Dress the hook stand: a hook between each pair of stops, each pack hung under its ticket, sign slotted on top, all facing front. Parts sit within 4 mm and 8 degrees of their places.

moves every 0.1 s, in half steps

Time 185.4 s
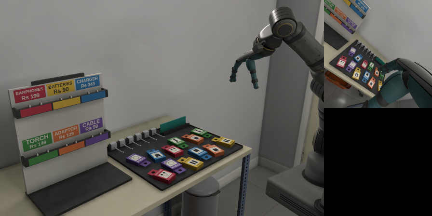C520 R564562482500600500448500585081t513490603i518589604m503590605e634566486

R501498504
R501494504e500496500
R502482503e500482500
R502464503e497466500
R502444503e486460498
R500436503e479458496
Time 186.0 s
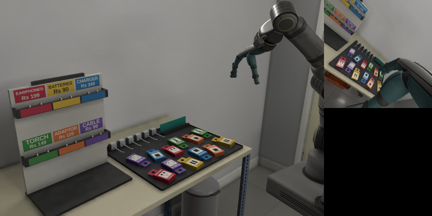C520 R564557483500600500448500585081t513490603i518589604m503590605e633562486

R500438503e483454498
R500442503e493450498
R502444503e500446500
R502446503e503444500
R501454504e515438504
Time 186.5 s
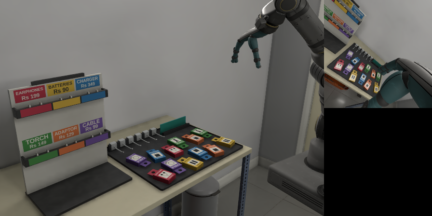C520 R564544482500600500448500585081t513490603i518589604m503590605e631552486

R501470504e521446504
Re517466502
hold
hold
hold
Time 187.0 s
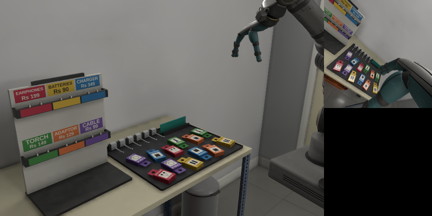C520 R564541482500600500448500585081t513490603i518589604m503590605e634545486

hold
Rt506507501i500498500m500491500
Rt506517502m500487500
Rt504528502i500496501
Rt501535500i500493501
Rt500529499i500492501
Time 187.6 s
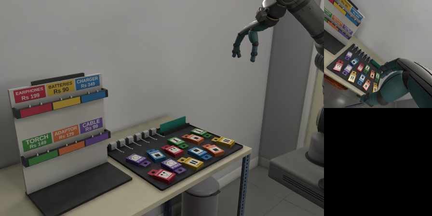C520 R564541482500600500448500585054t518515606i518584605m503577605e634546486

Rt501521498
Ri500496500
hold
Ri500498500
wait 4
R502496506
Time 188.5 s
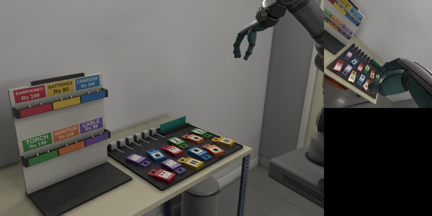C520 R564541482500600500448500585029t519536604i518577606m503577605e634546486

hold
hold
hold
R486502551493498498500
R468504597488494497500
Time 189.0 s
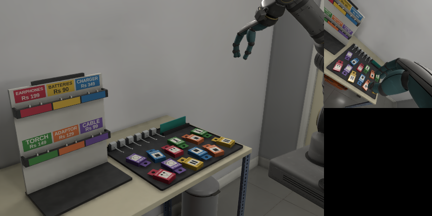C520 R563541485501600499447502585029t519536604i518576606m503577605e634545487

R455504637482492496500
R456506648480490497500
R464510648482490499500
R473514650484490502500
R487518652485490504500
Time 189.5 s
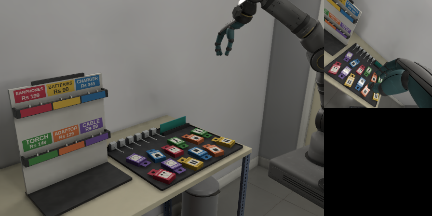C520 R555543515503599486442513580029t519536604i518576606m503577605e631544498

R500522650485488506500
R518528647486488508500
R534534642488486511500
R553544633490488513500
R568552624494490515500
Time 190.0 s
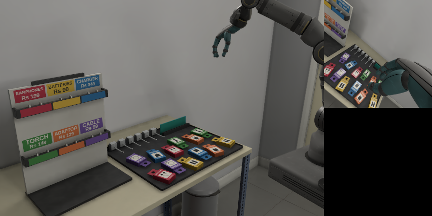C520 R560550544499597477434517573029t519536604i518576606m503577605e640540508

R580562610498494517500
R589572595505498516500
R596586571512504513500e653506540
R597596545522510509500
R587598512530518503500
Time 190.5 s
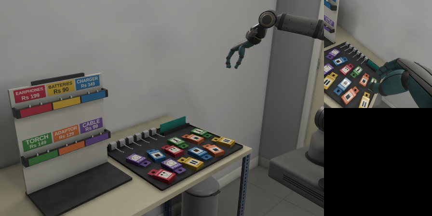C520 R578567560489598483434505575029t519536604i518576606m503577605e667539516

R574592489538524497500
R560584473540528490500
R548576467539528488500
R532554476527520490500
hold
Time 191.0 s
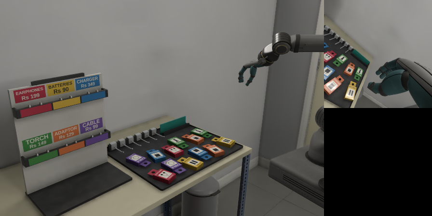C520 R589582556493599510447488584029t519536604i518576606m503577605e683543509

R506508498503504498500
hold
hold
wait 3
R498502501
hold
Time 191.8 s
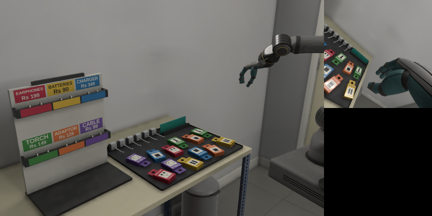C520 R589583556494599510448488585029t519536604i518576606m503577605e684543508

hold
R500500500
hold
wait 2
B500502500
B502508502
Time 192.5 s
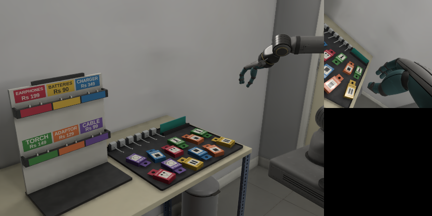C520 R589583555494599510448488585029t519536604i518576606m503577605e683543508

B504517504
B506528507
B508537509
B509546511
B511553513
